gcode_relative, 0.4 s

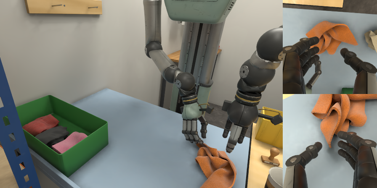R 319 186 53, 14 46 -87, 95 -31 -1, 33, tips 0 -26 145, 23 25 146, 0 25 147, -23 25 147. L 398 293 143, 0 0 -100, 100 0 0, 46, tips 0 32 145, 23 -31 147, 0 -31 147, -23 -31 147. Base. Camera 922 271 506, -76 -47 -44, -55 83 5

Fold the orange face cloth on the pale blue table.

T1 G91 G1 X-0.7 Y5.3 Z-7.7 A-6.8 B2.2 C-3.3 S33.4
